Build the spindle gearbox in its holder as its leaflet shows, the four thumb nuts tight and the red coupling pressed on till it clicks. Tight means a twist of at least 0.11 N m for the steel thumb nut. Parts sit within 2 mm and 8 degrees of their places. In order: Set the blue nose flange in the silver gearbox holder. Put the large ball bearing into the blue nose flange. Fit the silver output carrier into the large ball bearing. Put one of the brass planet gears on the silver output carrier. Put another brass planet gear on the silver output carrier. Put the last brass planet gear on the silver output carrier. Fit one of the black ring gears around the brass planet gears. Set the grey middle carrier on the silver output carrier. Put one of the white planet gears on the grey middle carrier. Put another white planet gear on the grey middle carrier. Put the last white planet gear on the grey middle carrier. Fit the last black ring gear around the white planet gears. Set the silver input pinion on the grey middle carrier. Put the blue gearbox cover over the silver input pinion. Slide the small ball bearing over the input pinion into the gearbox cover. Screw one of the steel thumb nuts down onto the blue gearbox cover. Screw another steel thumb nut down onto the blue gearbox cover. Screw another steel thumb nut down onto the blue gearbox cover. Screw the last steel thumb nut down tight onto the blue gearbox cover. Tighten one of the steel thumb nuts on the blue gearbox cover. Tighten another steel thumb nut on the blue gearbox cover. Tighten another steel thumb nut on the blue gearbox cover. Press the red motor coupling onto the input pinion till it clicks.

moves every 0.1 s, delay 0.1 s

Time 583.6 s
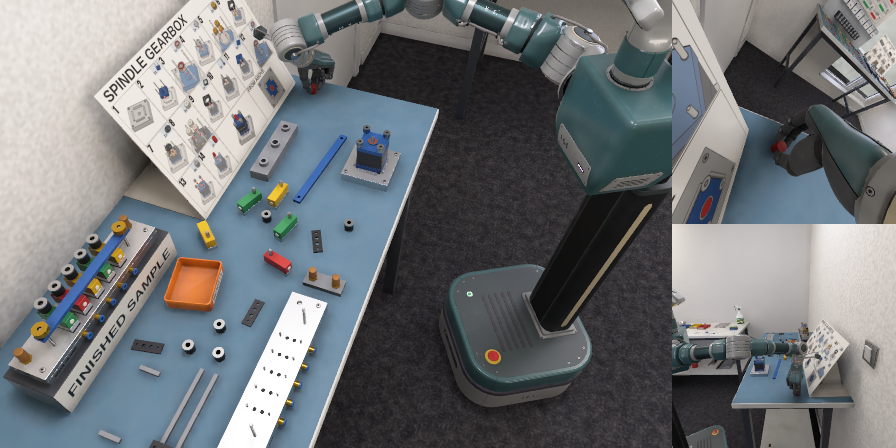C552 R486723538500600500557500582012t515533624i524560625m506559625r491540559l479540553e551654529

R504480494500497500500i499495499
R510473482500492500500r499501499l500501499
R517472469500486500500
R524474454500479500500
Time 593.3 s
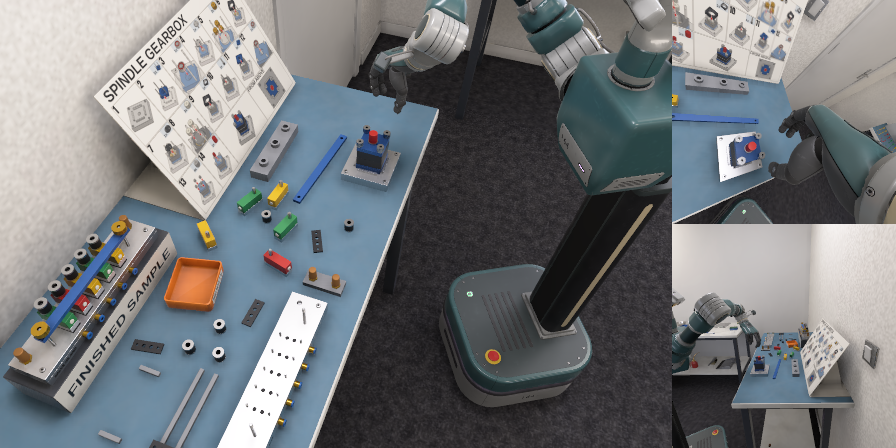C552 R528676468499600500450499587051t515514624i524580626m506580625r490541564l479539559e569614522

R508482501r500499501e509494504
R506489500
R504495500r500499501
R503497499
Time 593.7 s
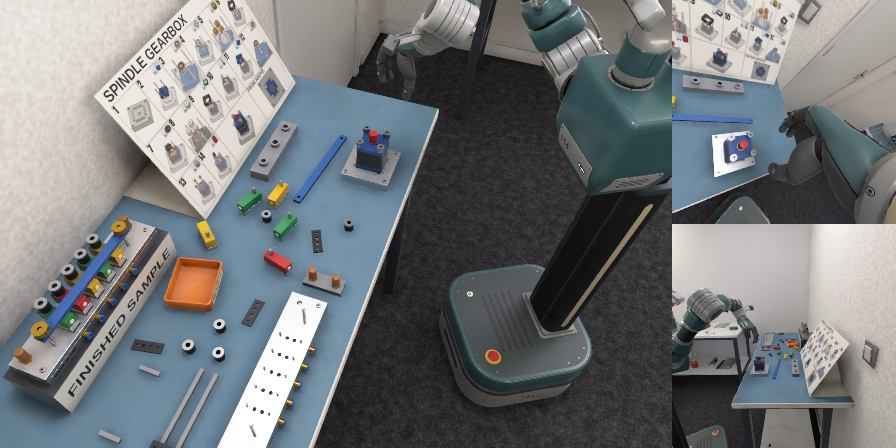C552 R530669469500600500450500587052t515513624i524580625m506580625r490541566l479539560e573610523

hold
hold
hold
hold
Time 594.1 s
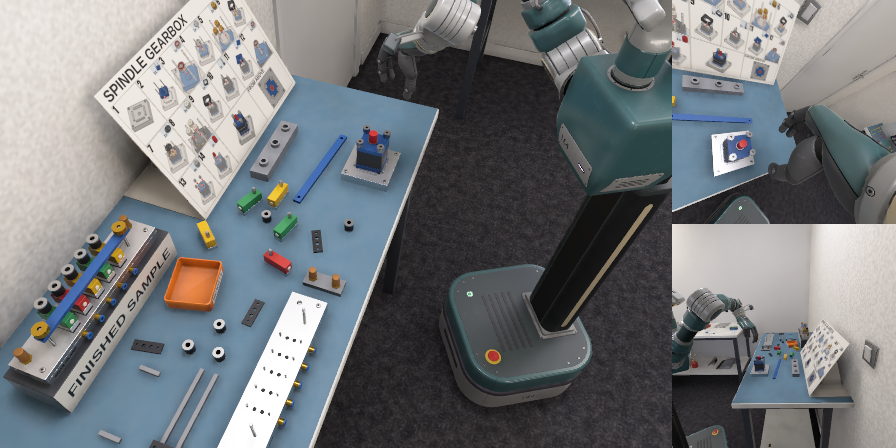C552 R531669469500600500450500587052t515513624i524580625m506580625r490540566l479539560e574610523

hold
hold
hold
hold
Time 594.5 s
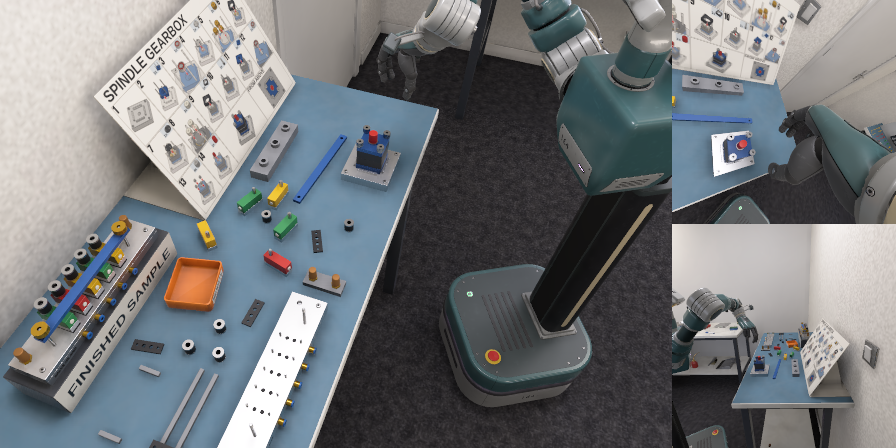C552 R531669469500600500450500587052t515513624i524580625m506580625r490540566l479539560e574610523

hold
hold
hold
hold
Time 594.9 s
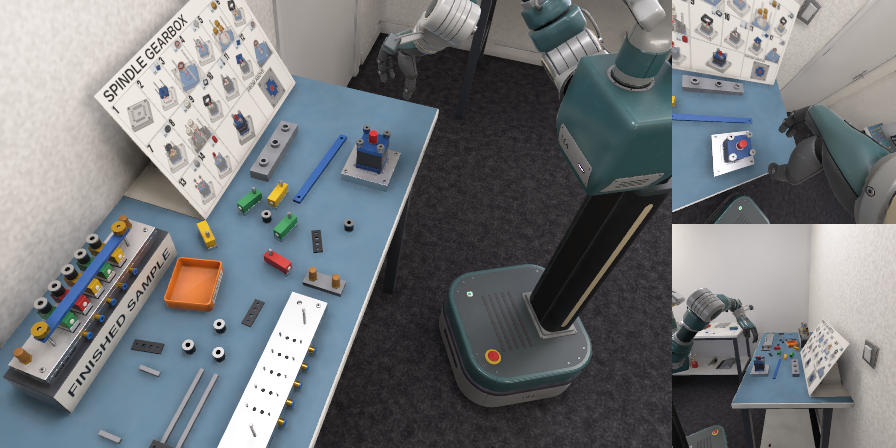C552 R531669469500600500450500587052t515513624i524580625m506580625r490540566l479539560e574610523

done
